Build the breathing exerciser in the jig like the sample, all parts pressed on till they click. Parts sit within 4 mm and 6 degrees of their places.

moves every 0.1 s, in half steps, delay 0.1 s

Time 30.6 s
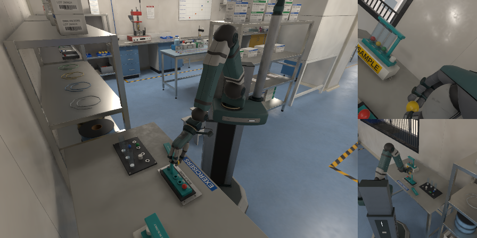C532 R501655399485595473432470433016t515531624i525561626m506562625e547532459

R514584484500494502500
R507564493500496502500
R504536498
hold
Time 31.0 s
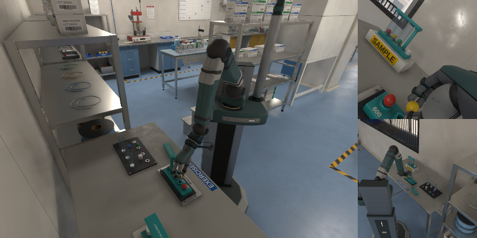C532 R502669397484595473435470431016t515531624i525561626m506562625e540542449

hold
hold
hold
R500510500
R500520500
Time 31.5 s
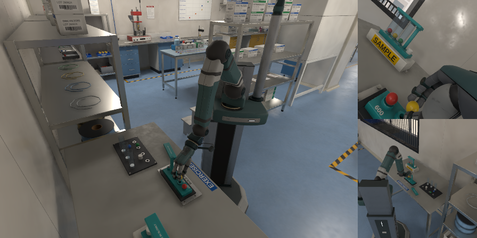C532 R503669396484595473435469431016t515531624i525561626m506562625e540543449

R500524500
R500520500t501508498i498494498m500497499
R502512500t500503500i499498500m500499500
R500506500t500499500i500501500m500501500
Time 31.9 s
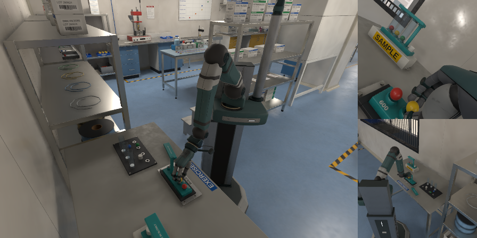C532 R503674396484595473435470431016t515531624i524561626m506562625e538546447

R500502500t500497500i501503500m500503500
Rt500495500i500505500m500505500
Ri500507499m500506500
Rm500503500
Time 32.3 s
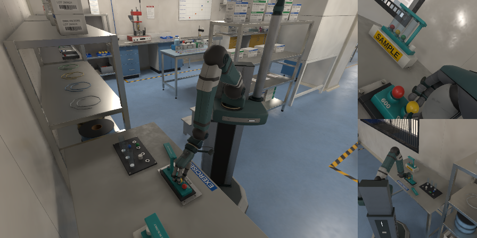C532 R503674396484595473435469431024t515526625i525565626m506566625e538547446

Rt500499500i499502500
R502486504
R505466510
R506440515498502498500
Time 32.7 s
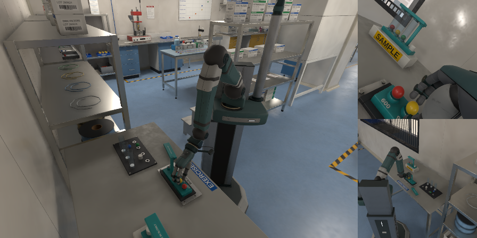C532 R503672397484595473435469431028t515525625i524569626m506568625e539544448

R504416520498504498500
R495402527498508496500
R481400532496512496500i500501500
R464412542493518495500m501501501
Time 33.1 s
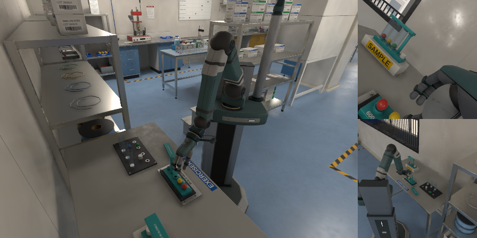C532 R503655402485595472431469434028t515525625i523568626m506568625e549529463

R450432556493524495500
R437458569495528492500
R428480580495532492500
R423500585495534492500
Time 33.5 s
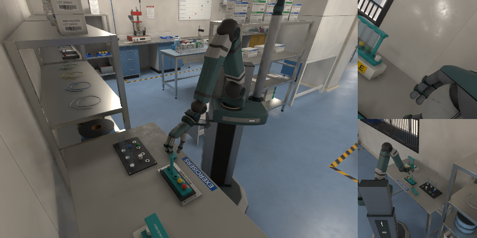C532 R492642413484594470419470450029t515525625i524569626m507569626e553524475

R423514587495534492500
R423526589495534492500
R423532589495534492500
R425538589495532492500
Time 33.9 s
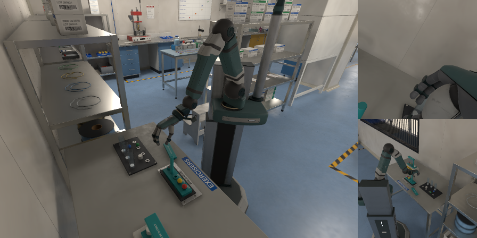C532 R477645431482594470408474472029t515525625i524569626m507569626e545526478

R427542587497532492500
R429546586497530490500
R429548586497530490500
R429552586497528490500
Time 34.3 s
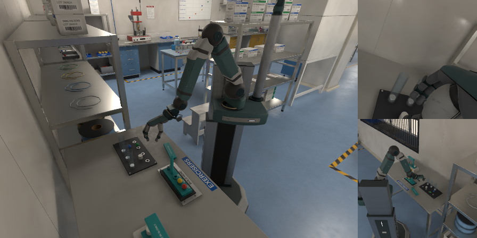C532 R462654447482594471402480494029t515525625i524569626m507569626e533532481

R429554582497526492500
R430556580497526492500
R434558576495524494500
R445556564498518496500
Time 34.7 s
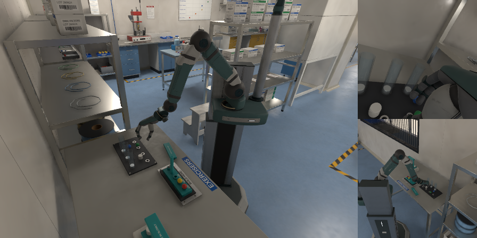C532 R448664463483594472402486513029t515525625i524569626m507569626e520541486

R457550545498512498500
R475534525
R489516511500502500500
hold
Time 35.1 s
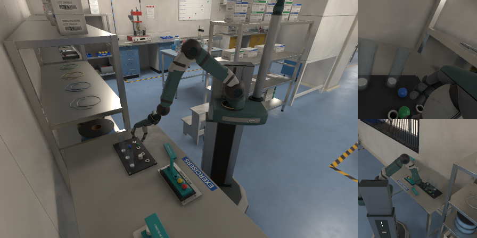C532 R440673471482594472403488521029t515525625i524569626m507569626e514548488

hold
hold
hold
R498516496
R495532492
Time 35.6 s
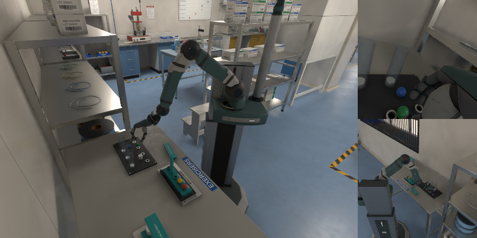C532 R440673471482594472403488521029t515525625i524569626m507569626e513549488

R495538489500498500500
R495532490t500506500i500494500m500494500
R497520494
Rt500506500i500494500m500494500
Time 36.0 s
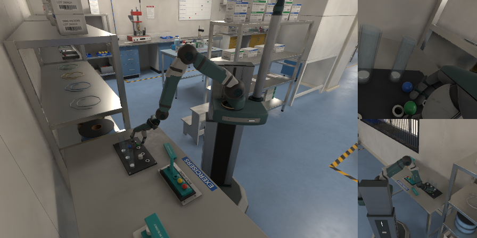C532 R439681469483594472403488520024t515528625i524566626m507566626e509554486

R500502498t500505500i500493500m500493500
Rt500500499i500498499m500493499
Rt501504499i500497499m499498499
Rt501509498i499497499m499497498
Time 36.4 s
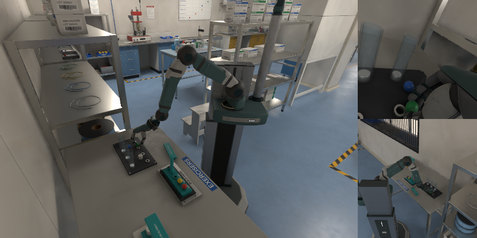C532 R439681469483594472403488520018t515529625i524562626m507561626e509554486

R502498500t501513497i499495499m499496498
R502478498502498500500i499494498m500495497
R507454491502496502500t501508498i499495498m500497498
R525434475505488506500
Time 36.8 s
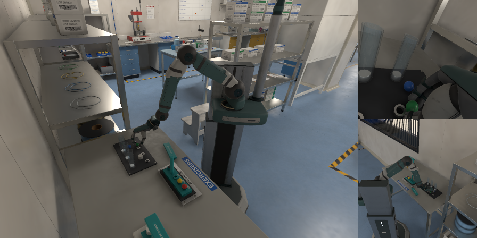C532 R439678469483595472403488519016t515531625i524562626m506561625e512550486

R544428457507482509500
R558430443507478511500m500496499
R567438436507474513500t501509497
R573446434509472513500t501510497i499494498m500495498
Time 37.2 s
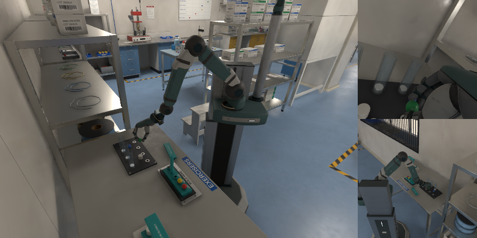C532 R449663460480594474402480505016t515531625i524563625m506562625e524538483

R577452431509470513500t501511497
R579456429509468513500
R581460429509468513500
R581464429511466511500
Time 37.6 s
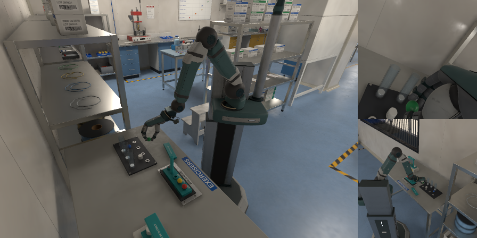C532 R464653447475594477406471482016t515531624i524562625m506561625e536530479

R582468427511464511500
R582472427511464511500
R581476429511464509500
R577480429511464509500
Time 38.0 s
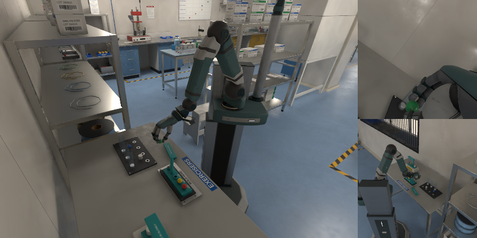C532 R481647433473594478417466457016t515531624i524562625m506561625e547525477

R575484429511464509500
R574492427511464509500
R570498426511464507500
R563512429513468505500
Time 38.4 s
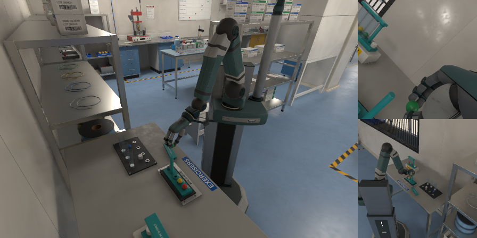C532 R496644419471594479433465434016t515531624i524562625m506561625e554523474

R549524432513470505500
R526542441513476505500
R505558453512484503500
R481576470512490503500t500509498i499495499m500496499
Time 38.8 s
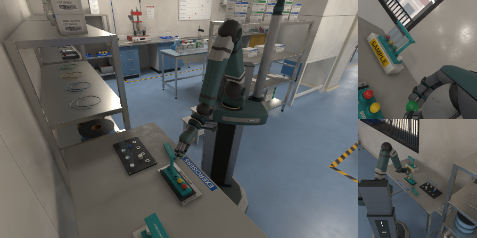C532 R504650407472594483448470420016t515531624i524562625m506561625e551528464

R468584483511496505500t500508498m500497499
R471578495506498503500t500509498
R482560500504500504500t501511497m500496498
R492532503t501509497
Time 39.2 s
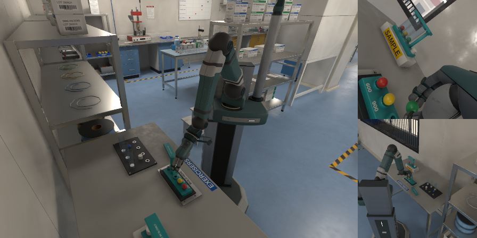C532 R498667404470595489452475416016t514531624i523562626m506562626e540539453

Rt501508498i500496499m500497499
R500500500500500500500
hold
R500502500
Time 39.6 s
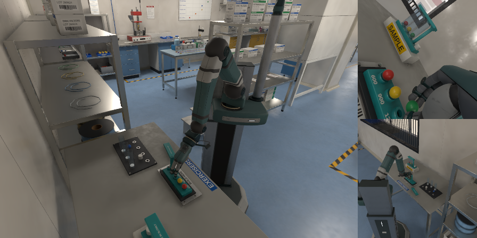C532 R498669404469595489452475416016t515531624i524562626m507562626e539540453

R500510500
R500518502
R500522500
R500520500t501506499m500497499
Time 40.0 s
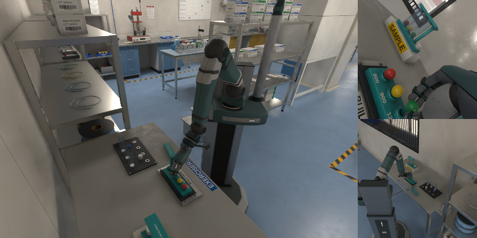C532 R498672404469595489452475416016t515531624i524562626m507562626e538543451

R500514500t500502500i500499500m500499500
Rt500499500i500501500m500501500
Rt500497500i500503500m500503500
R500500500t500495500i500505500m500505500
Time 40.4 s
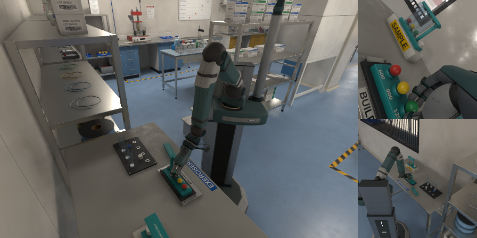C532 R498674404469595489452475416019t514529625i524563626m507563626e537544450

Rt500495500i500506500m500506500
Rt501497500i500503500m500504500
Rt501499500
R504488502
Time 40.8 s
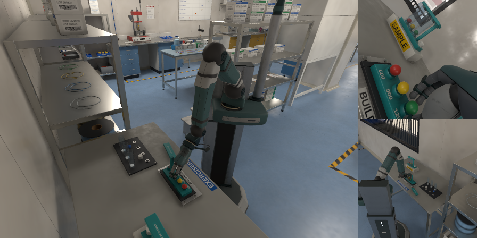C532 R498674404469595489452475416029t515525625i524569626m507569626e537545450

R511468505m500499500
R519446506498498500500
R529428509496498500500t500501500
R532416515494500501500
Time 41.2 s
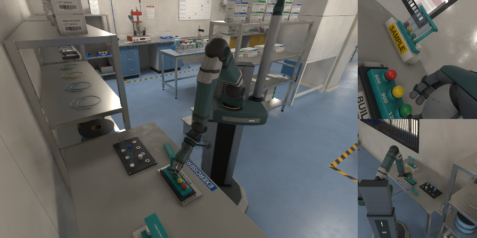C532 R500666405469594488453474416029t515525625i524569626m507568626e543536456

R530408519490502503500
R517414524488506503500t500493500i499507500m500508500
R497426527488510503500
R467440530490516501500
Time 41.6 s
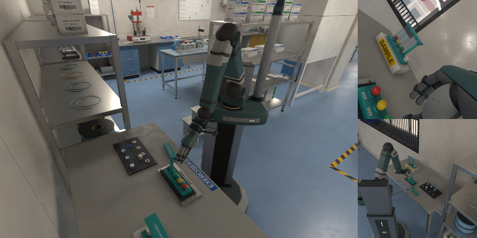C532 R505648409467593482451467419035t515522625i524572626m507572626e555525469

R439454535494522497500
R417468535495526492500
R405480533497528490500
R397492530501526490500t500499500
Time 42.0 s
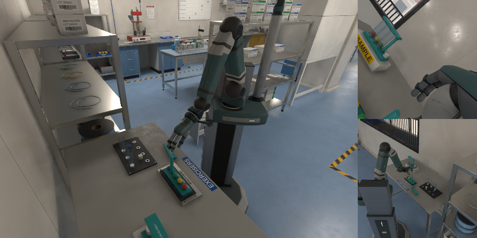C532 R492639416467593482438465430042t515519625i523575626m507576626e555522476

R393502530501526488500
R392510528502524486500
R392514524504522483500
R392518520506520479500
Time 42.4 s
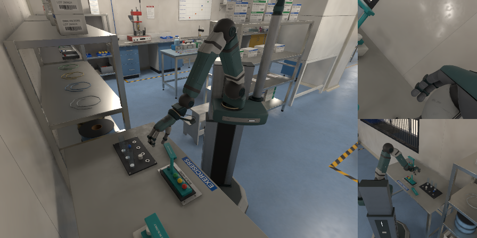C532 R471640421475596489423473442043t515518625i523576626m507576626e546526475

R394524520508520477500
R397530517508518477500
R401536515506516479500
R419538513504512485500
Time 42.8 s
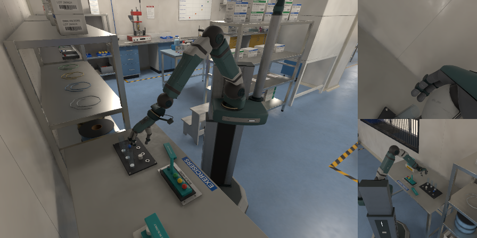C532 R449645425490599496413489453043t515518625i523576626m507576626e532535472

R443538510503508492500
R470526505
R488512503500502500500
hold
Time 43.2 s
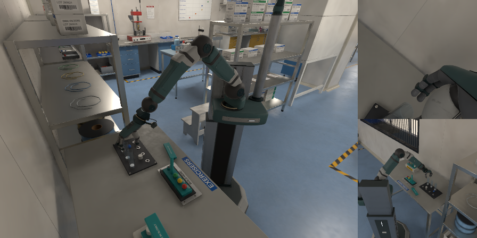C532 R439652426496600498410496457043t515518625i523576626m507576626e525541471

hold
R500504500
R502518498
R502536498
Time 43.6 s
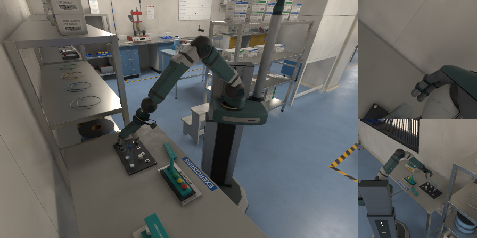C532 R439653426496600498410496457043t515518625i523576626m507576626e524542471

R502552500
R500558500
R500560500
R500558500t500506500i500494500m500494500
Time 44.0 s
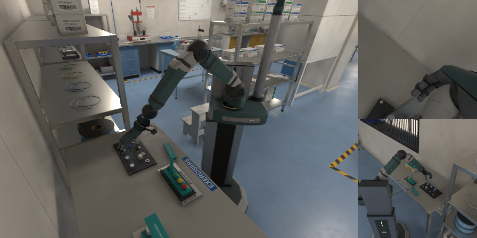C532 R439663426496600498410496457043t515518625i523576626m507576626e519548468

R500548500
R500536500t500506500i500494500m500494500
R500520500t500505500i500493500m500494500
R500508500t500505500i500493500m500494500
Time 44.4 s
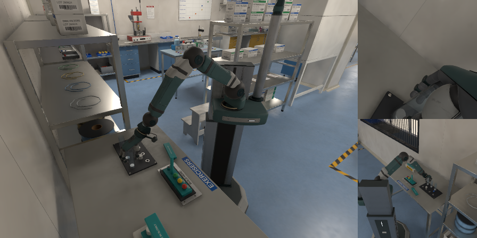C532 R439673426496600498410496457030t515524625i523569626m507570626e516553467

Rt500502500i500493500m500494500
Rt500503499i500497499m500498499
Rt501508498i500497498m500497498
Rt501514497i499496498m499497498
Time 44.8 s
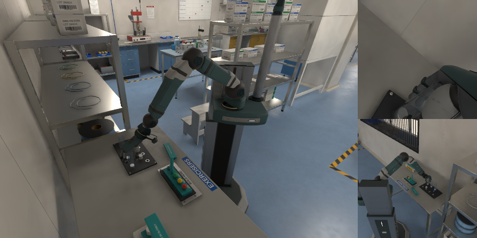C532 R439673426496600498410496457027t515524625i524565626m507566626e516553467

R500498500m499496498
R502482500i499494499m500495498
R504462498
R519444486497496506500
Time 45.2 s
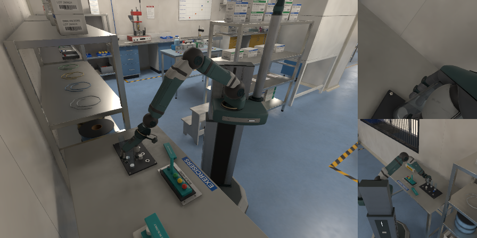C532 R439671426496600498410495457025t515526625i524566626m506566625e517551467

R537438472493492513500
R555440454490488521500
R568446442487484526500
R577456435487482524500
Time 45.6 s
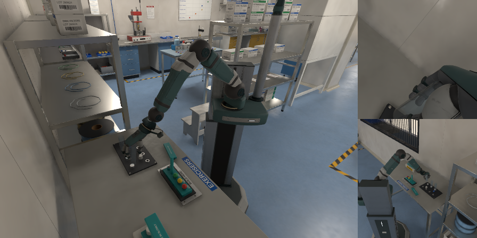C532 R448658419485599492414483452025t515526625i524565626m507566625e527541467

R583464432490482515500
R585472432495480507500
R589478434498480502500
R594486437504480496500
